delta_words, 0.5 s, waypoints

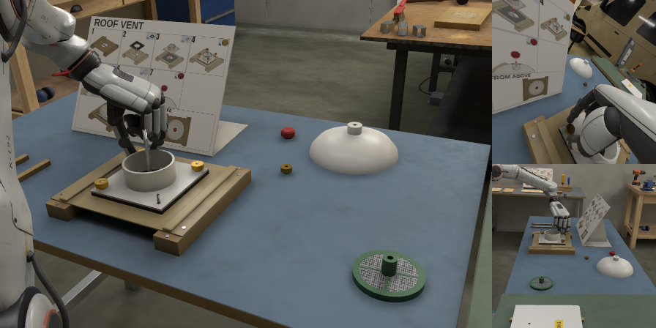R -232 455 942, 0 100 1, 100 0 7, 12, tips 13 42 177, 32 87 179, 9 63 99, -14 59 88, -31 58 80. Base. Camera 526, -2 47 88, 100 4 0

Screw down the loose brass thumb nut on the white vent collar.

R right 0 close 11t503519498i501481496m500500500r500500500l500500499 B500500500
